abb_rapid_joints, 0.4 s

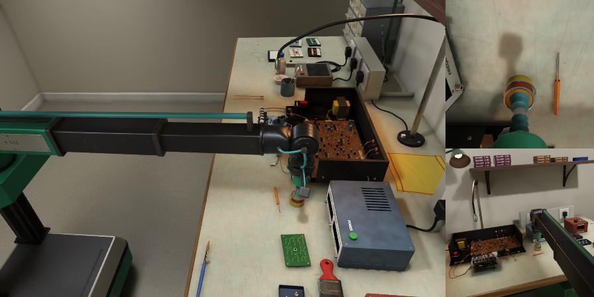R joints 5 93 285 241 0 -93 -109, 1050 -88 28, 0 0 -100, -97 -24 0, 0. Torso joints 524. Camera 950 -748 721, -12 77 -62, 99 11 -6
MoveAbsJ [5.0,93.2,285.0,240.7,-0.2,-93.3,-108.7], vmax, fine, tool0;
g_MoveTo 0.0;
Set_torso [524.4];

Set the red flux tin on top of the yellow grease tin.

g_MoveTo 40.0;
